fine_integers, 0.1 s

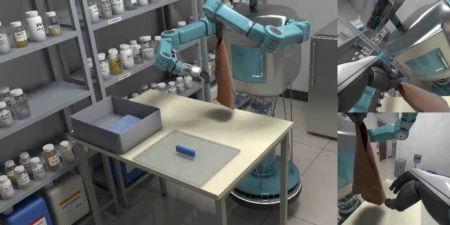R 452 -65 245, -63 3 -77, -8 99 11, 26, tips 15 26 124, 21 67 125, 4 67 125. L 329 -35 427, -18 -11 -98, 85 49 -21, 0, tips 13 -43 124, 22 -49 125, 4 -48 125. Base. Camera 1858 994 953, -66 -61 -44, -63 76 -12
45175,-6528,24496,1470,-24546,-1007,2577,1518,2643,12409,2137,6692,12541,415,6748,12524,32855,-3526,42665,-15179,-26169,2795,0,1264,-4337,12416,2155,-4937,12538,380,-4849,12512,0,0,0

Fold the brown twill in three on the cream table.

44961,-6151,24867,1509,-24336,-1009,2587,1506,2651,12411,2040,6732,12541,412,6696,12527,32854,-3515,42672,-15197,-26161,2797,0,1852,-7287,10974,1856,-2869,11508,493,-3899,11971,0,16,0
